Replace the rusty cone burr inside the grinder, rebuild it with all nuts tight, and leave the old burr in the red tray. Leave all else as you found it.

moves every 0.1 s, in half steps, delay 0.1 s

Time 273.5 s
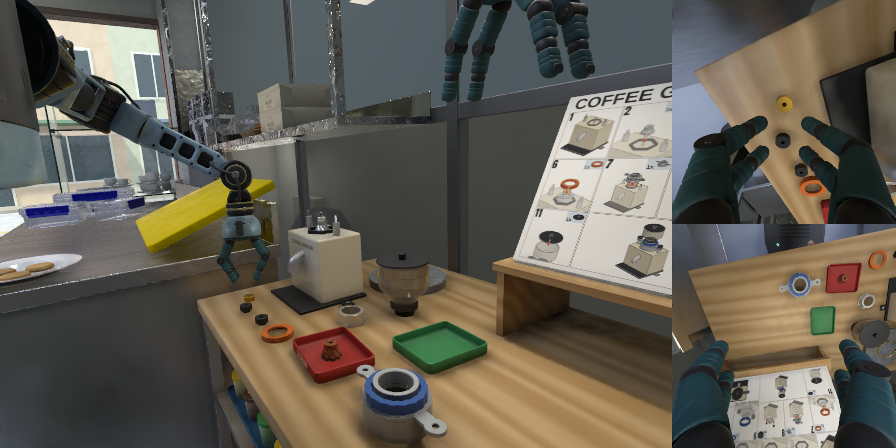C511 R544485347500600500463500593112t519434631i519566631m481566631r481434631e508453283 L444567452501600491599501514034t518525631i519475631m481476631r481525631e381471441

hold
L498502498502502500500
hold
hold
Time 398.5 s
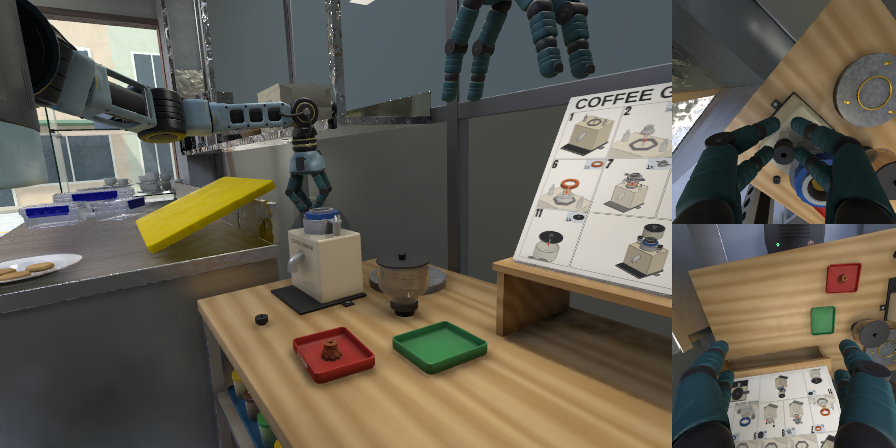C511 R544485347500600500463500593112t519434631i519566631m481566631r481434631e508453283 L482531481503600508590500456000t519508627i519496625m481483630r481518630e411477442

L508496487500596500500t500483490i500525481
L508496487500596500500t500489494i500517488m500532481r500467481
L506496485500592498500t500495498i500509495m500524489r500475488
L502496489500564498500t500501501i500500499m500515494r500483494
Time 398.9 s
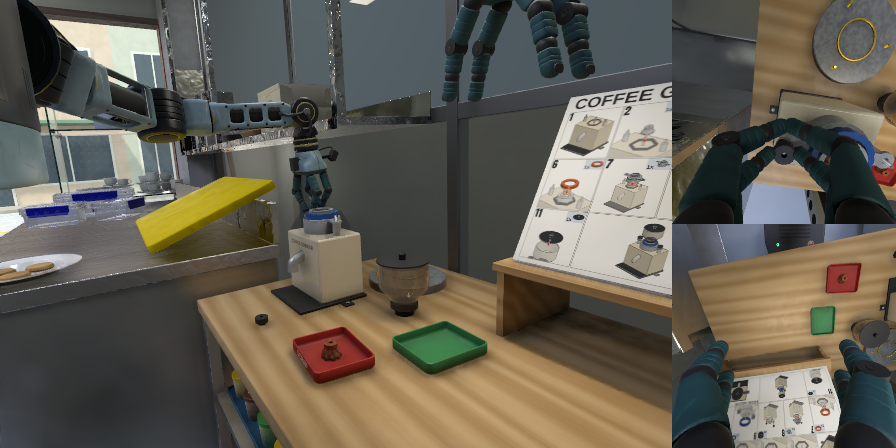C511 R544485347500600500463500593112t519434631i519566631m481566631r481434631e508453283 L484531479508600504546500411000t519508627i519497625m481483630r481517630e411477442

L501496492t500508503i500491503m500506498r500493498
L499498496500510500500t500510504i500487505m500501500r500497500
Lt500508503r500497499
Lt500493497i500508496m500518493r500481492
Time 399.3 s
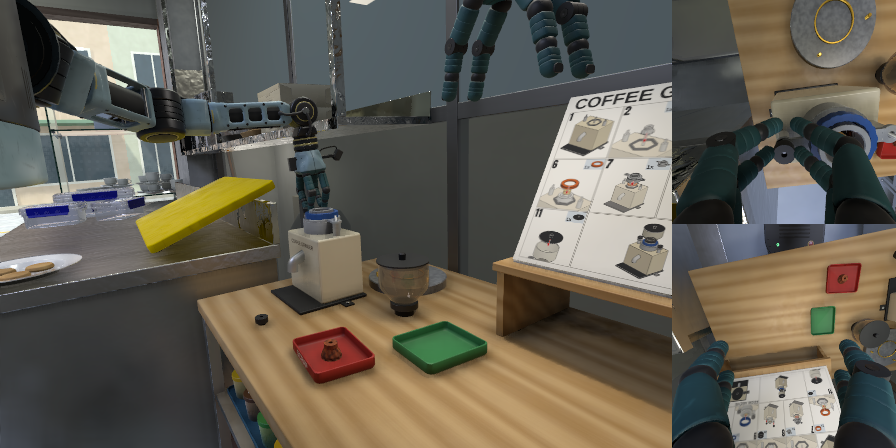C511 R543485347500600500463500593112t519434631i519566631m481566631r481434631e508453283 L484531479508600503539500408013t519517630i519487629m481482630r481519631e411476442

L498498498500496500500t500485493i500520489m500526488r500473487
L496498501500478500500t500491496i500514494m500519492r500481492
L494498503500452500500t500508502i500492503m500504498r500495498e506492501
L491498506500418500500t500517505i500479507m500494501r500505501
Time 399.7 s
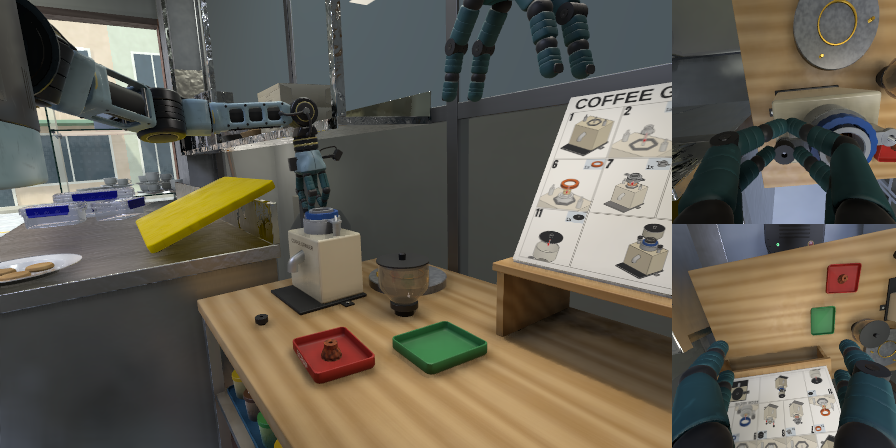C511 R543485347500600500463500593112t519434631i519566631m481566631r481434631e508453283 L484531479507600504549500413000t519510627i519496625m481483630r481518630e411476442

L487498508500390500500i500479506m500493501r500506501
L483498509500374500500m500493501r500506501
L481498507500370500500i500493501r500504500
L480498501502368500500m500499500r500501500
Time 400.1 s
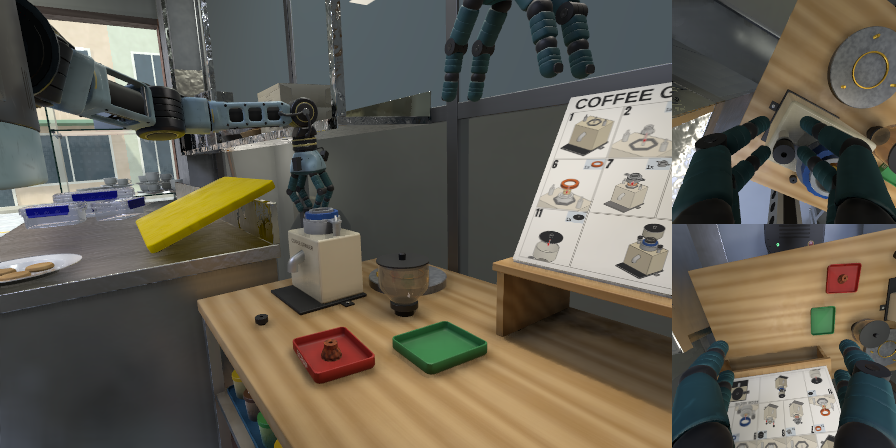C511 R543485347500600500463500593112t519434631i519566631m481566631r481434631e508453283 L482531481503600507594499466032t519525631i519476631m481476631r481524631e411476442

L479498497500368502500
L479498493500368502500t500499500i500500501
L480498491500368500500i500501500
L482498487500368500500
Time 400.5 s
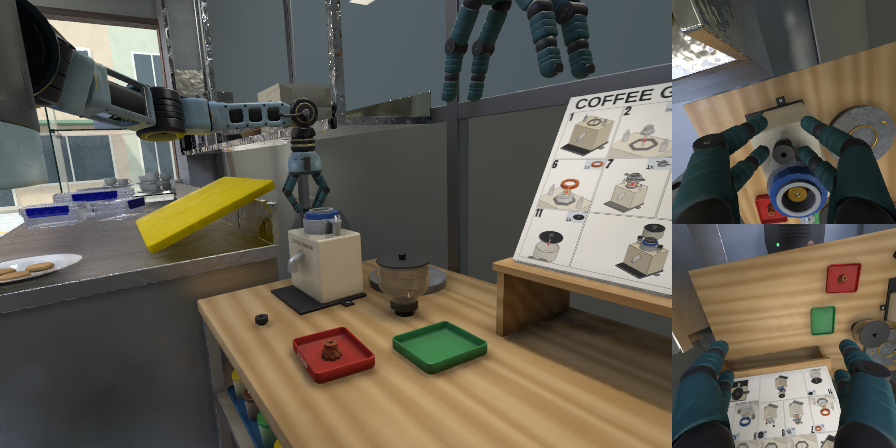C511 R543485347500600500463500593112t519434631i519566631m481566631r481434631e508453283 L478531481496600507585500552032t519524631i519476631m481476631r481524631e411476442

L483498485500368500500i500501500
L487498482500368500500
L490498479500376500500
L493498485500412500500
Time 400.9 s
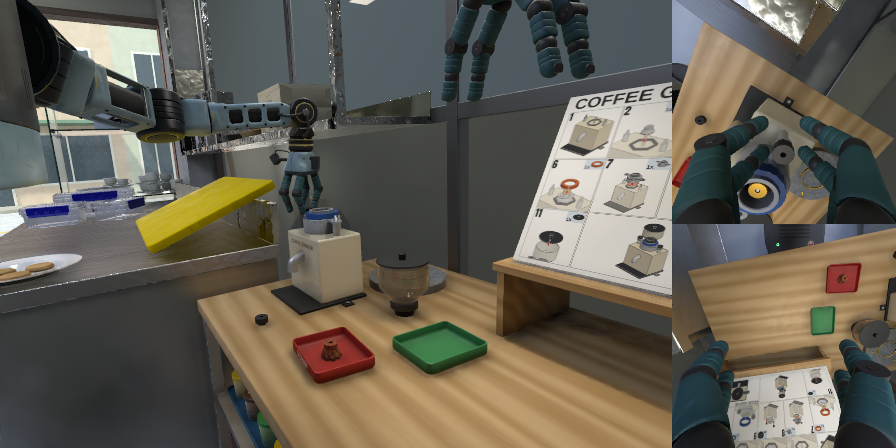C511 R543485347500600500463500593112t519434631i519566631m481566631r481434631e508453283 L476531478493600503524499597031t519524631i519476631m481476631r481524631e411477442

L496498490
hold
hold
hold
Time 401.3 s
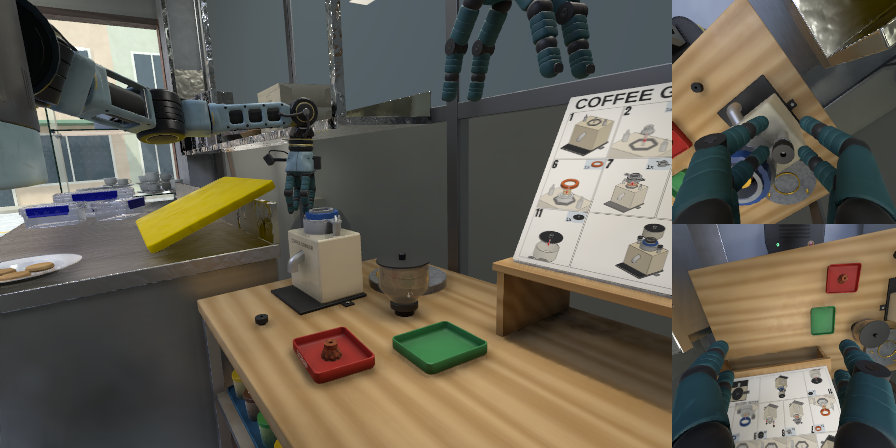C511 R543485347500600500463500593112t519434631i519566631m481566631r481434631e508453283 L476531478492600501513500599031t519524631i519476631m481476631r481524631e411477442

L497496496500502500500t500493500i500506500m500506500r500494500
L498496498500504500500t500496499i500504499m500504499r500495499
L498498498500510500500t500487496i500519494m500519494r500481494
L498498500500516500500t500494500i500505500m500505500r500495500
L500498502500534500500t500497501i500503501m500499501r500501501
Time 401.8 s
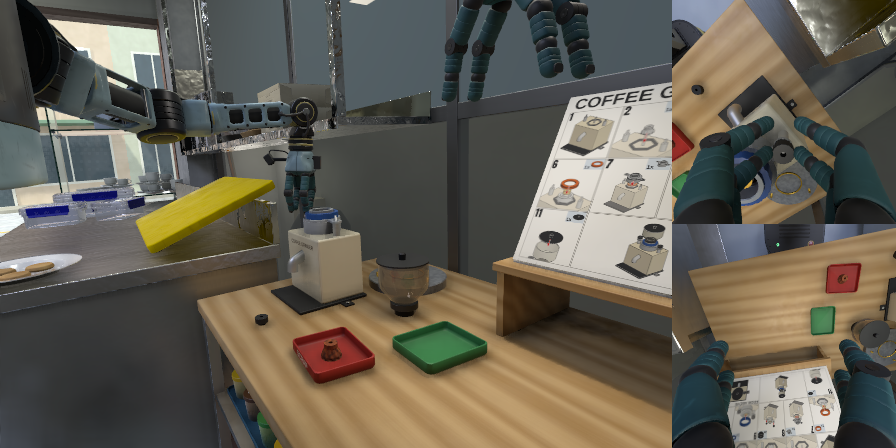C511 R543485347500600500463500593112t519434631i519566631m481566631r481434631e508453283 L476531478492600502520500598009t519513630i519488629m481481631r481518631e411477442

L501498506500552500500t500499502i500499503
L503498508500572500500t500494497i500510496m500514495r500487495
L505498507500586500500t500483491i500526485m500530485r500470485
L505498507502592500500t500476485i500537473m500542473r500459473
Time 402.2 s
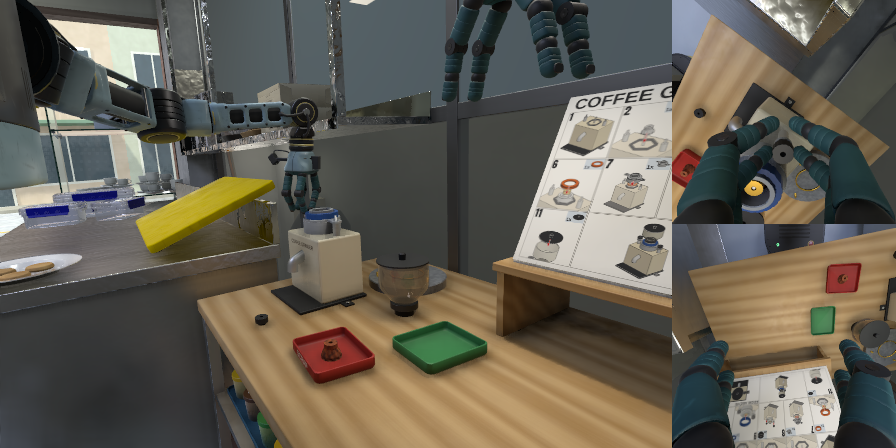C511 R543485347500600500463500593112t519434631i519566631m481566631r481434631e508453283 L476531480493600504554500584000t519508628i519495627m481482631r481517631e412477442

L507496507502596500500i500529478m500541473r500460473
L509496507502596500500t500488493i500520487m500535480r500466480
L511496504500594500500t500494497i500511493m500527487r500474487
L497498496500490500500t500500499i500503498m500518493r500483493
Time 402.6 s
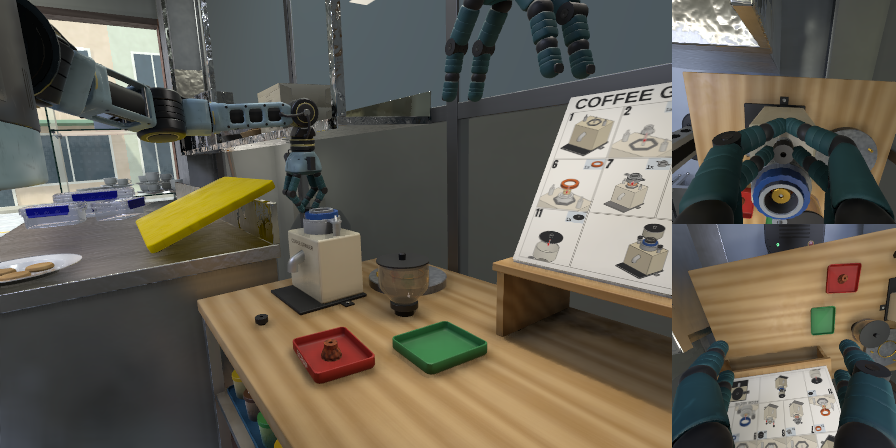C511 R544485347500600500463500593112t519434631i519566631m481566631r481434631e508453283 L478531481496600507591500542000t519507627i519497626m481482631r481517631e412476442

Lt500506502i500493502m500508497r500492497
Lt500509503i500489504m500504499r500497499
hold
L497498496t500504502r500496499
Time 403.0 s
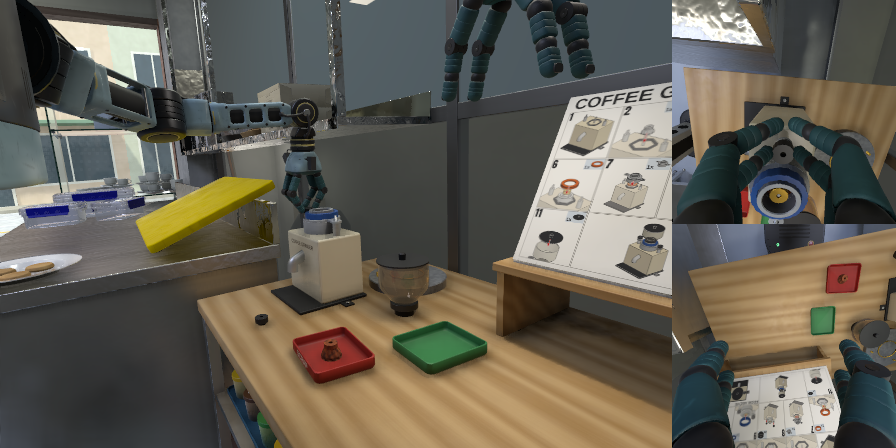C511 R543485347500600500463500593112t519434631i519566631m481566631r481434631e508453283 L478531481495600507581500558010t519515630i519488629m481481631r481518631e412477442

Lt500496499i500505498m500512496r500489496
Lt500492497i500511495m500516494r500484494
Lt500498499i500504498m500510497r500491497
Lt500509501i500490502m500499499r500502499
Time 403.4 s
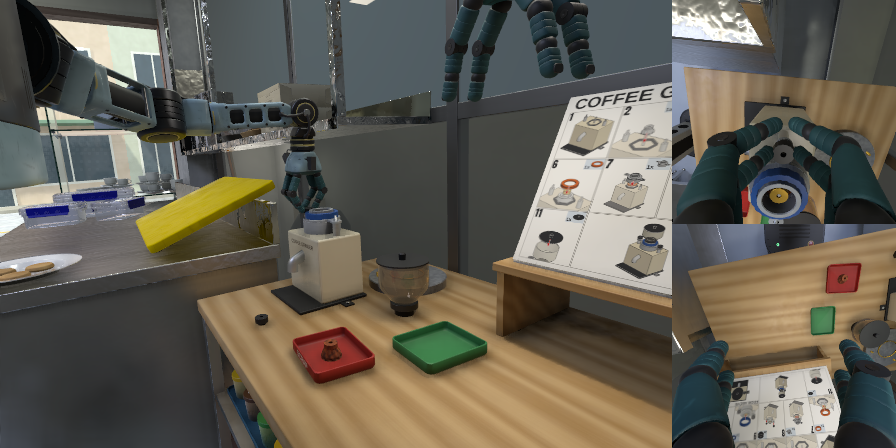C511 R543485347500600500463500593112t519434631i519566631m481566631r481434631e508453283 L478531481495600507582500558000t519510628i519494626m481482631r481517631e412477442

Lt500515503i500481504m500494500r500507500
Li500483504m500493500r500508500
Li500490502m500493501r500507501
Lm500497500r500503500
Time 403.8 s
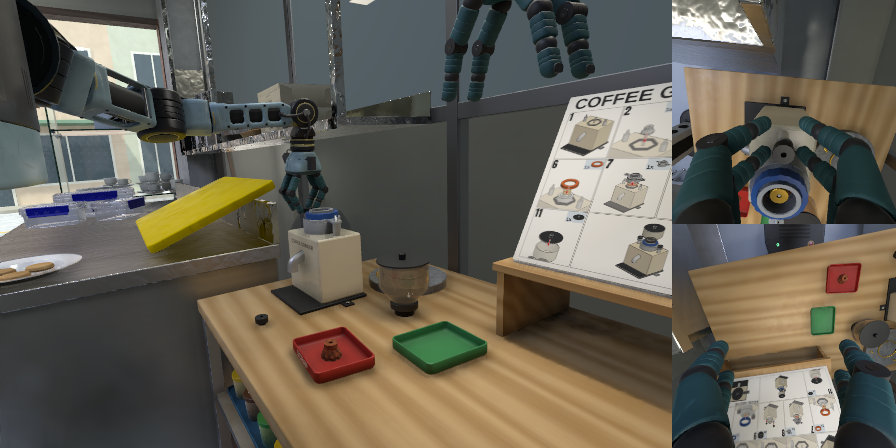C511 R543485347500600500463500593112t519434631i519566631m481566631r481434631e508453283 L477531481495600507582500558032t519524631i519476631m481476631r481524631e412477442

Lm500499500r500501500
L497492496
L497474496
L497454492
L495436481498502498500
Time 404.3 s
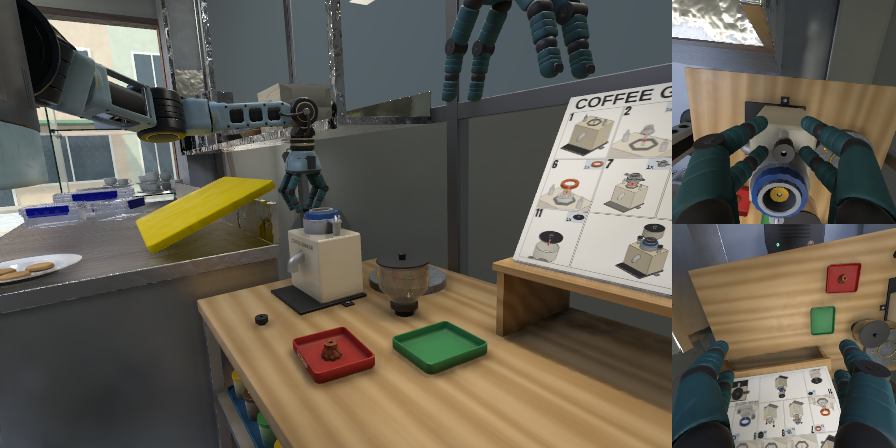C511 R543485347500600500463500593112t519434631i519566631m481566631r481434631e508453283 L477527481495600507582500558033t519525631i519475631m481475631r481525631e411476442

L487436460495502497500
L475464421493504495500
L463500388493504495500
L457532365493504497500
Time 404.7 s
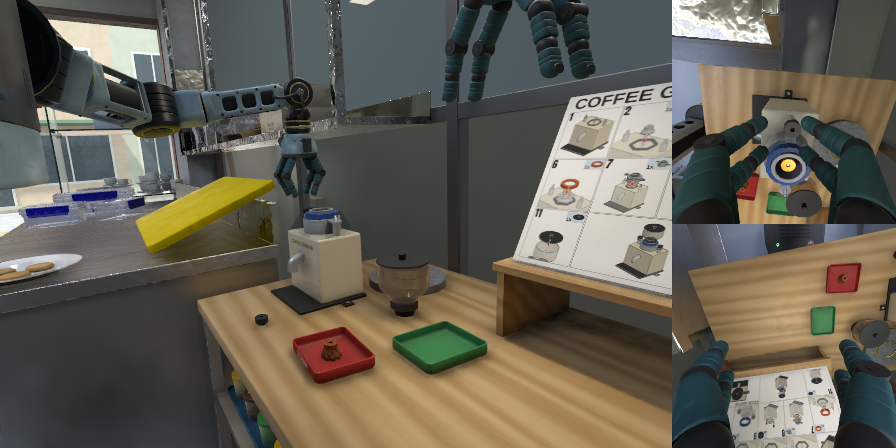C511 R544485347500600500463500593112t519434631i519566631m481566631r481434631e508453283 L474521470498600505583499556033t519525631i519475631m481475631r481525631e402473443

L454548358492504499500
L456560357492504499500
L457570361489502498500
L458582369489502498500
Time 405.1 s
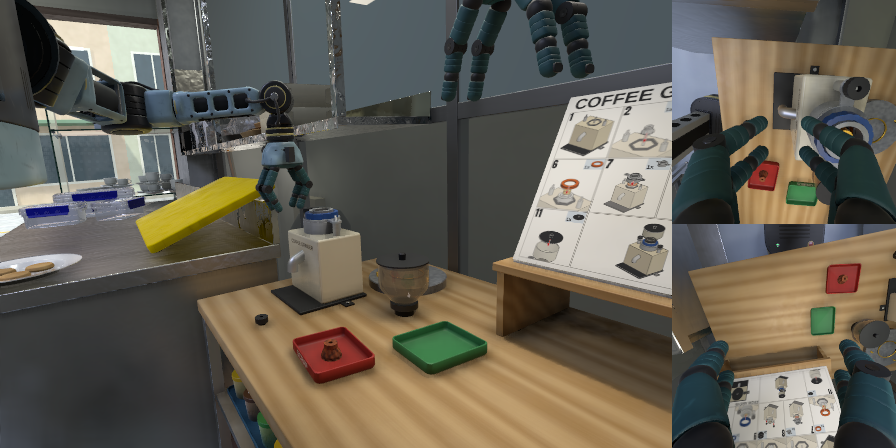C511 R543485347500600500463500593112t519434631i519566631m481566631r481434631e508453283 L467530446500600502584499554033t519525631i519475631m481475631r481525631e391472443

L460594379489504496500
L464608390489504496500
L468618406489504496500
L476626427491504495500
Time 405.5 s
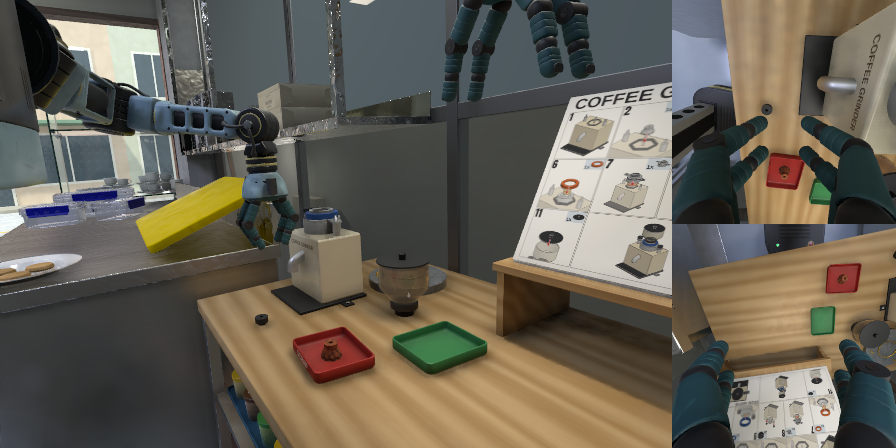C511 R543485347500600500463500593112t519434631i519566631m481566631r481434631e508453283 L462548427502600497585500553034t519525631i519475631m481475631r481525631e388474442

L483622448491504495500
L489600469
L493570485495502497500
L495536493
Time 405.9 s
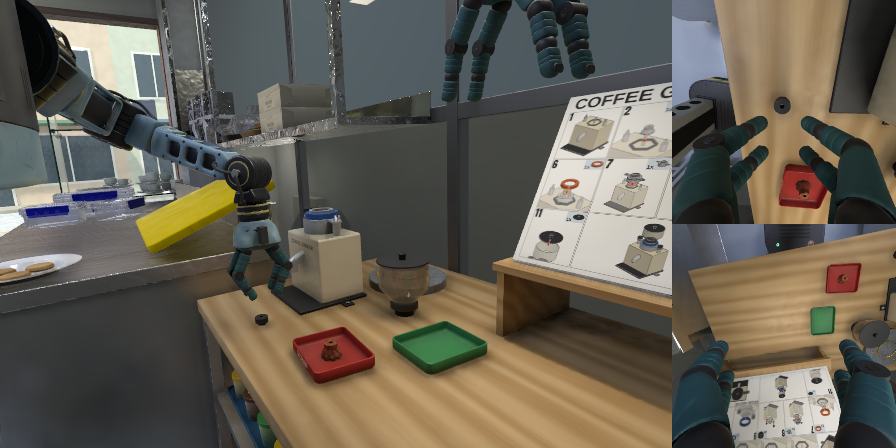C511 R543485347500600500463500593112t519434631i519566631m481566631r481434631e508453283 L460566420503600493586501551034t519525631i519475631m481475631r481525631e390480442

L497514496
hold
hold
L500516498
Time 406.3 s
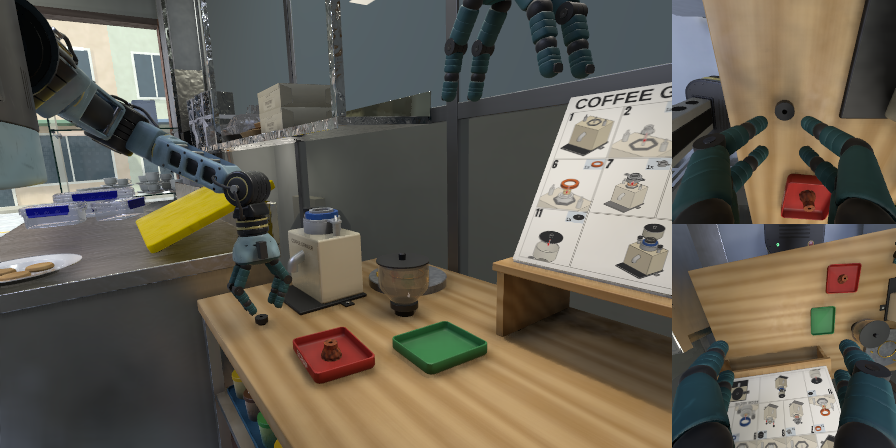C511 R543485347500600500463500593112t519434631i519566631m481566631r481434631e508453283 L460569420504600493586500551034t519525631i519475631m481475631r481525631e390481441

L500532498
L500542498
L500540498e518516497
L500526498
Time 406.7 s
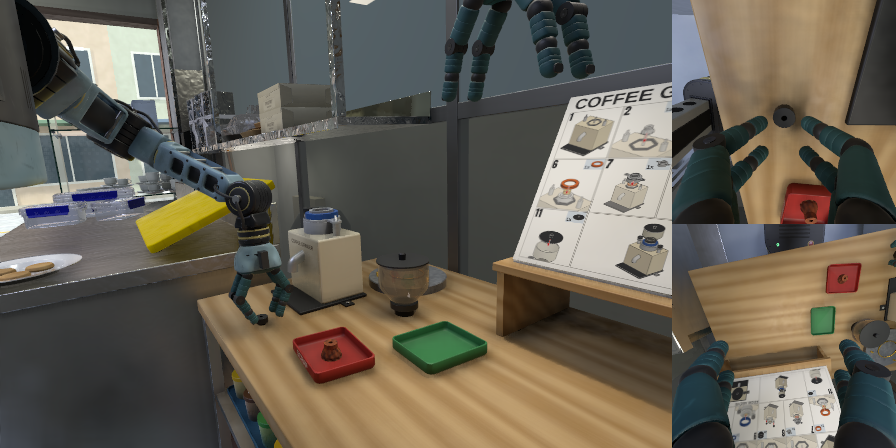C511 R543485347500600500463500593112t519434631i519566631m481566631r481434631e508453283 L460575420504600493586500551034t519525631i519475631m481475631r481525631e392484441

hold
hold
hold
Lt500494500i500506500m500506500r500495500
Lt500488500i500512500m500512500r500489500
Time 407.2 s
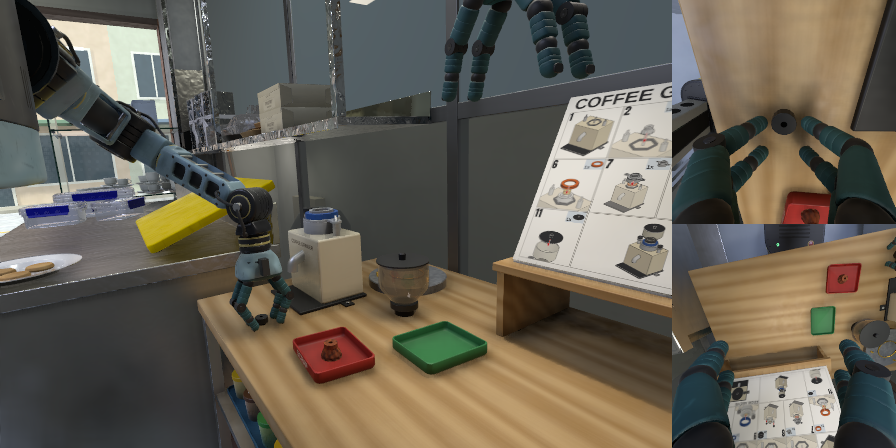C511 R543485347500600500463500593112t519434631i519566631m481566631r481434631e508453283 L460577420504600493586500551032t519524631i519476631m481475631r481525631e393484441

Lt500488500r500489500
Lt500498499i500503499m500503499r500497499
Lt500495497i500509496m500506497r500494497
Lt500491495i500517492m500512494r500488494
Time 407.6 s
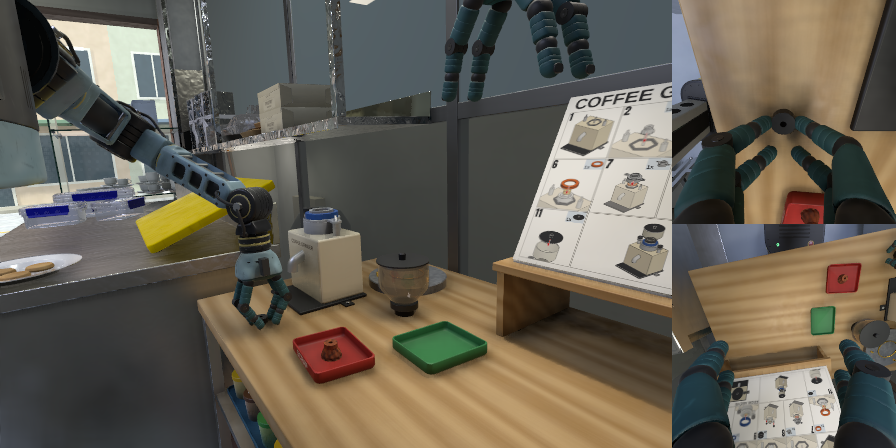C511 R543485347500600500463500593112t519434631i519566631m481566631r481434631e508453283 L460577420504600493586500551020t519518631i519481631m481486630r481515629e393484441

L500496498500498500500t500488495i500519492m500515494r500485494
L500478498500492500500t500487495i500520492m500513495r500487495
L502454498502480502500m500507497r500493497
L507418503502456502500r500494498
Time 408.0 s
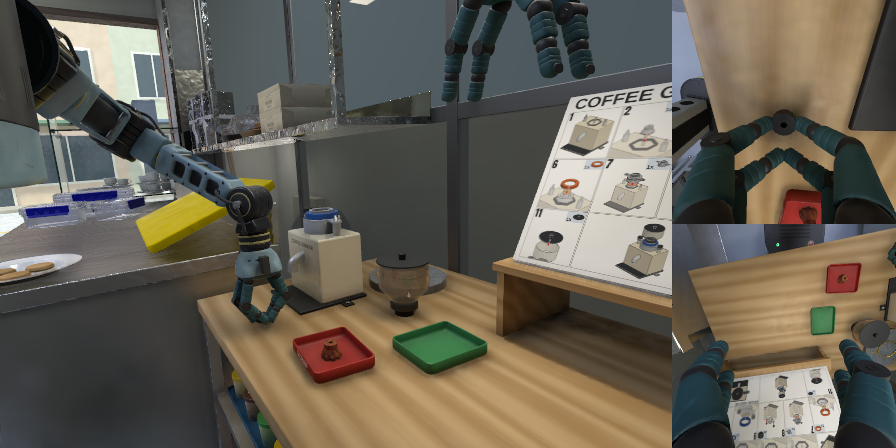C511 R543485347500600500463500593112t519434631i519566631m481566631r481434631e508453283 L460572420504600494582500557019t519517630i519482630m481494627r481506626e392482441

L516388512503432504500t500488496
L532368523501416504500
L546362533501410504500
L560366545500412502500
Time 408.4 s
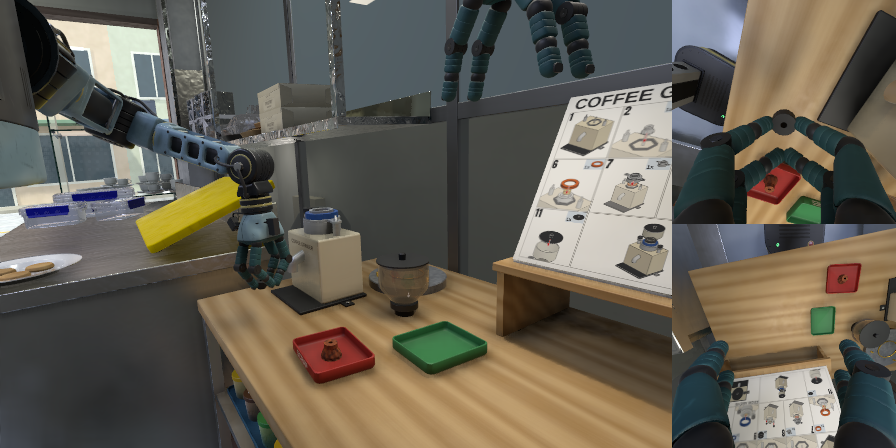C511 R543485347500600500463500593112t519434631i519566631m481566631r481434631e508453283 L466550425505600497545500589019t519517630i519482630m481494627r481506627e390476442

L572372553502416502500
L581380560502416502500
L588388565502412500500
L597402571502406498500
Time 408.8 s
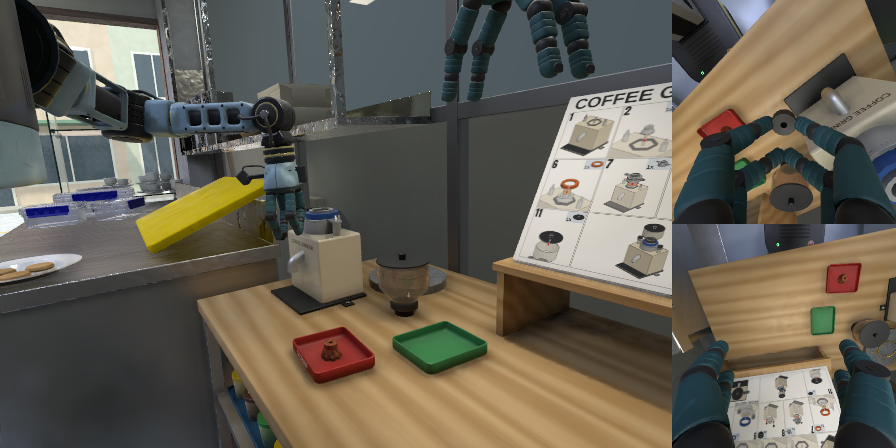C511 R543485347500600500463500593112t519434631i519566631m481566631r481434631e508453283 L478532434505600500502500600019t519517630i519482630m481494627r481506627e399477443

L602420576502400498500e606508489
L602450576502402498500e609504482
L593482570503408495500
L565510548505424495500
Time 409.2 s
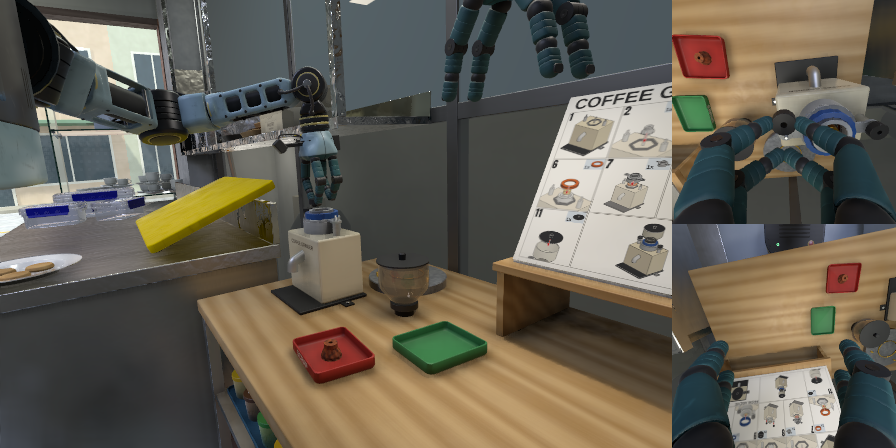C511 R544485347500600500463500593112t519434631i519566631m481566631r481434631e508453283 L495522448505600503447500585019t519517630i519482630m481494627r481506627e417478441

L535526527505442495500
L513522508503466495500
L502512502
hold
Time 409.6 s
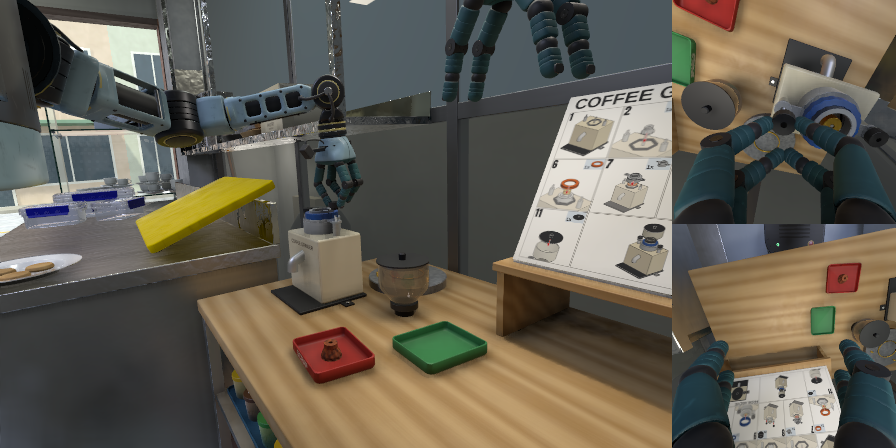C511 R543484347500600500463500593112t519434631i519566631m481566631r481434631e508453283 L500525452506600506427500568019t519517630i519482630m481494627r481506627e421479439

hold
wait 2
L497502496
L497504494
L497510496500498500500
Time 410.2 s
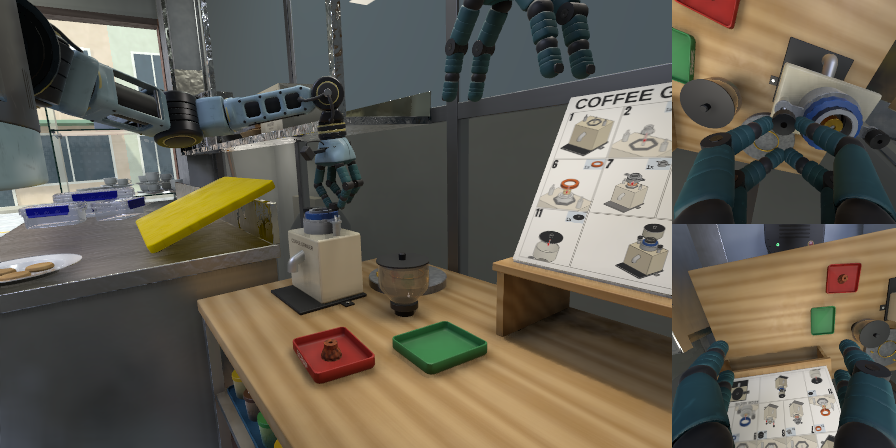C511 R543485347500600500463500593112t519434631i519566631m481566631r481434631e508453283 L500526452506600506426500568019t519517630i519482630m481494627r481506627e420479439

L497514496
L497518496
L499518496
hold
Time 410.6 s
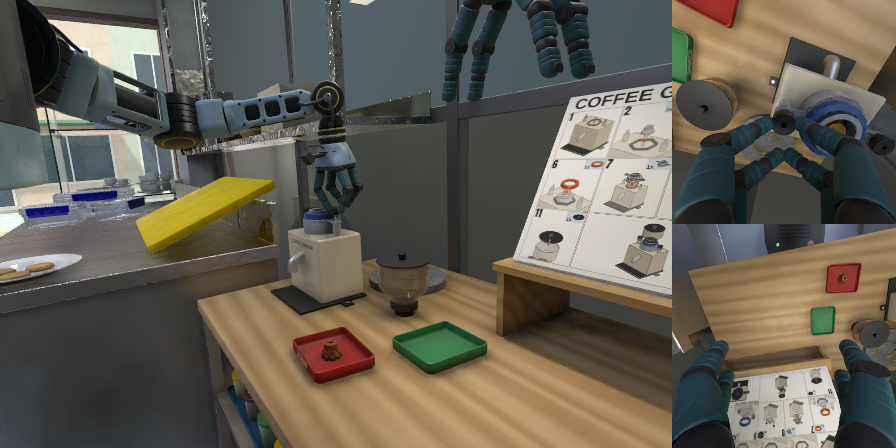C511 R543485347500600500463500593112t519434631i519566631m481566631r481434631e508453283 L500529452506600506426500567019t519517630i519482630m481494627r481506627e420480439

hold
hold
hold
hold
L495498497
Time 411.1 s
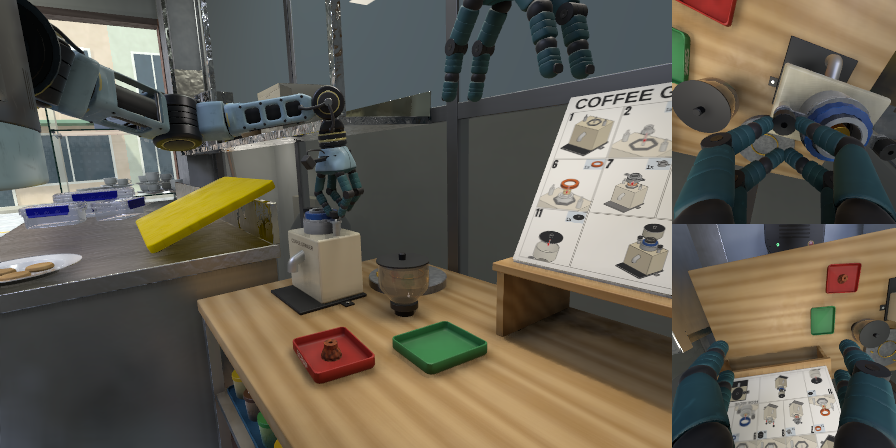C511 R544485347500600500463500593112t519434631i519566631m481566631r481434631e508453283 L500530452506600506426500567019t519517630i519482630m481494627r481506627e420481439

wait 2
L497496494500512502500
L499498492500528502500
L502498489500560500500
L504496485500588500500
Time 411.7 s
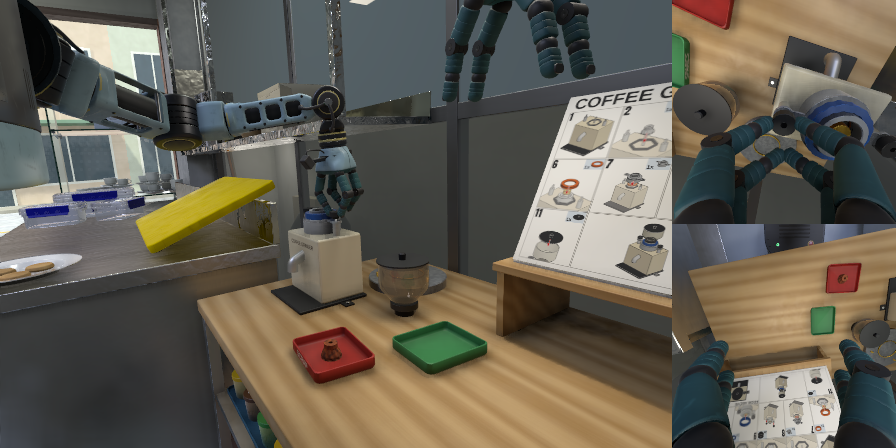C511 R544485347500600500463500593112t519434631i519566631m481566631r481434631e508453283 L500530451506600505437500578018t519517630i519482630m481494627r481506627e420481439

L501496482502614500500
L500498478502628500500
L496498478500636500500
L492498479500638500500
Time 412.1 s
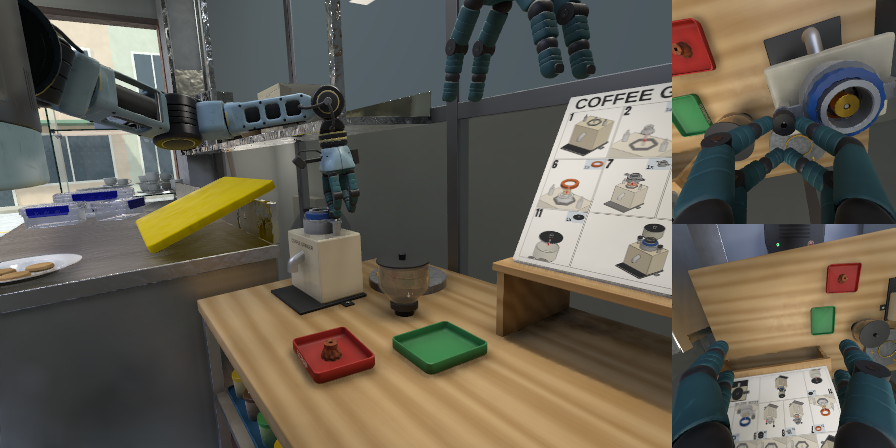C511 R544485347500600500463500593112t519434631i519566631m481566631r481434631e508453283 L501530449509600501494500600018t519517630i519483630m481494627r481506627e420480439

L489498480500638500500
L485498482500638500500
L483498485500638502500
L480498489500638502500
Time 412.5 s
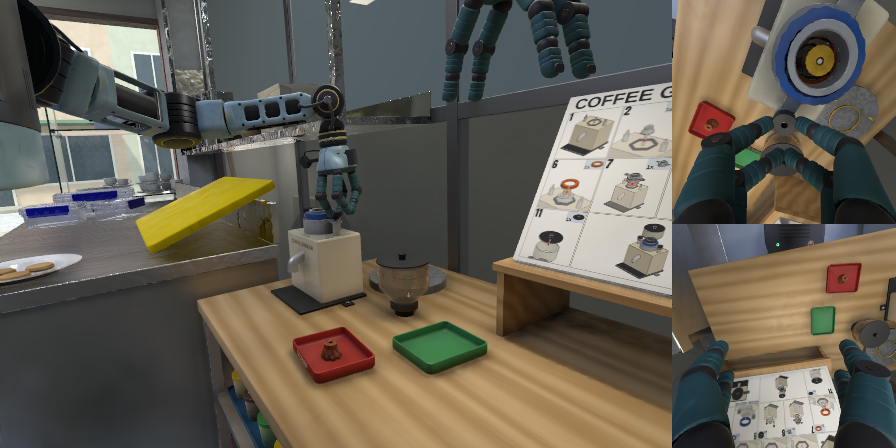C511 R544485347500600500463500593112t519434631i519566631m481566631r481434631e508453283 L500530445506600494570500572018t519517631i519483630m481494627r481506627e420480439

L478498491500638500500
L477498496500638500500
L478496500500636500500
L478498504500636500500
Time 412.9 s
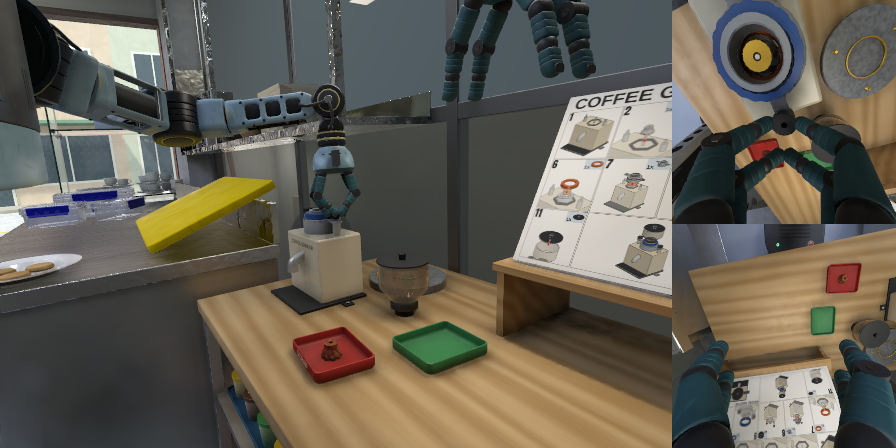C511 R543485347500600500463500593112t519434631i519566631m481566631r481434631e508453283 L496530444499600492599500486018t519517631i519483630m481494627r481506627e420479439

L481498507500636500500
L484498511500638500500
L486496514502636500500
L490496514502630500500
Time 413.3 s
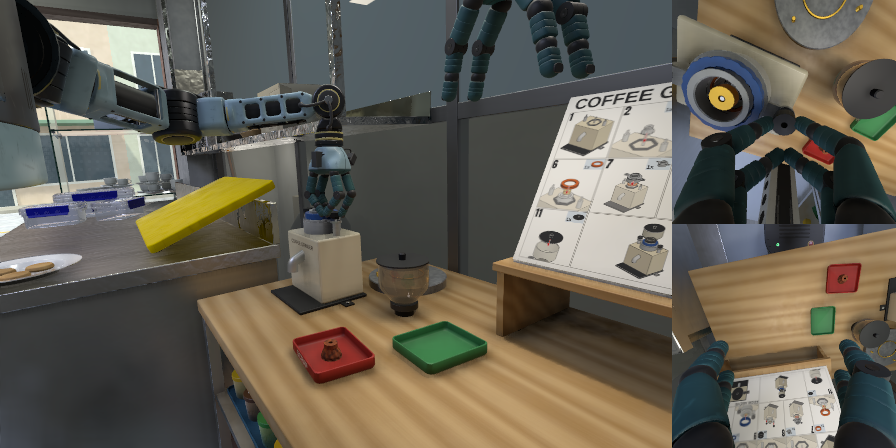C511 R543485347500600500463500593112t519434631i519566631m481566631r481434631e508453283 L493530446494600494565500424018t519517631i519483630m481494627r481506627e421478439

L494496511500590500500
L497496505500546500500
L498496500500514500500
hold
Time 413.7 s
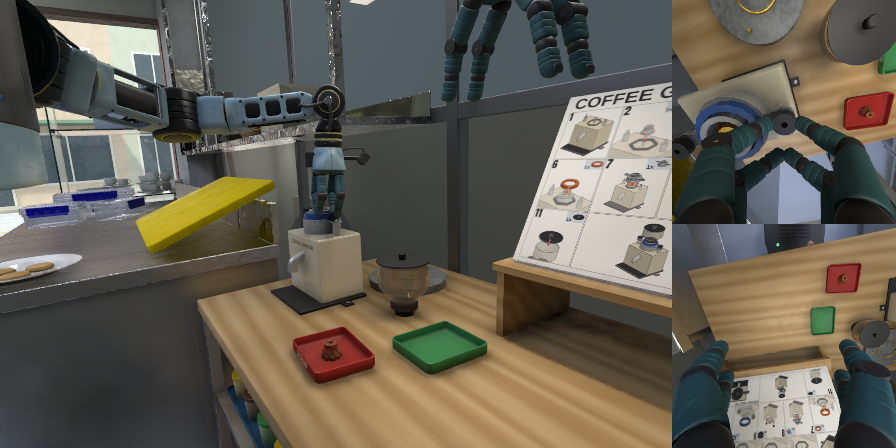C511 R543485347500600500463500593112t519434631i519566631m481566631r481434631e508453283 L492530448492600498520500402018t519518631i519483630m481494627r481506627e421477440

hold
L499496494500476500500t500490497i500515494m500504498r500496498
L500496490500450500500t500497499i500505498m500501499r500499499
L502496486502416500500t500501500i500499500m500499500r500501500
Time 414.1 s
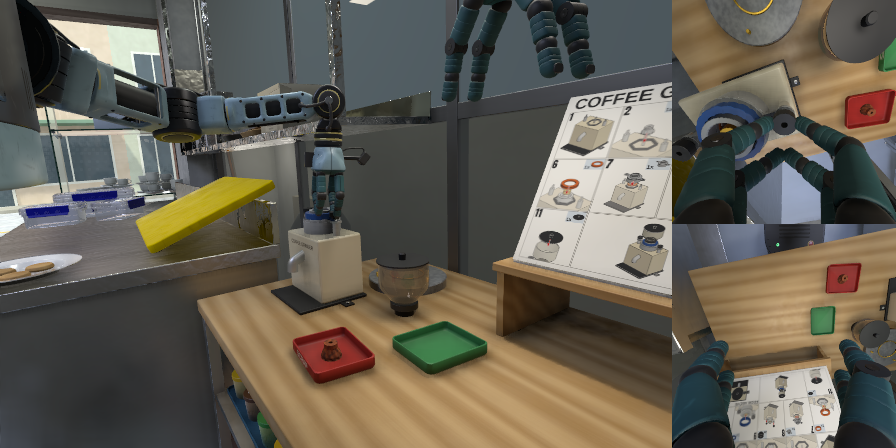C511 R543485347500600500463500593112t519434631i519566631m481566631r481434631e508453283 L493530447492600498527500404019t519518631i519483630m481494627r481506627e421477439

L505496483502392500500t500503500i500497500m500497500r500503500
L509496482502376500500t500505500i500495500m500495501r500505501
L514498484500372498500t500505499i500494500m500489502r500511502
L516498487500370498500t500504500m500488503r500512503
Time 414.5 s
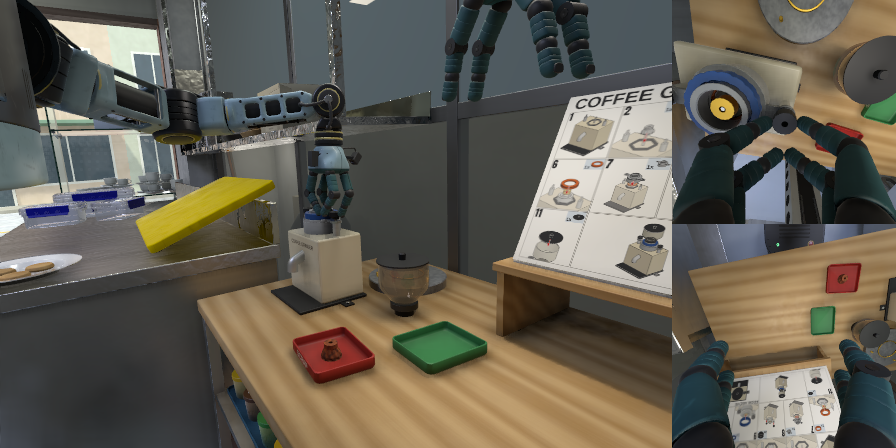C511 R543485347500600500463500593112t519434631i519566631m481566631r481434631e508453283 L494530445495600493585501447029t519523631i519478631m481489627r481511628e421478439

L517498491500370500500t500501500i500499500m500489503r500511503
L517498495500370500500e508498499
L518498499500370500500t500499500m500495501r500504501
L517498503500370500500m500497501r500503501
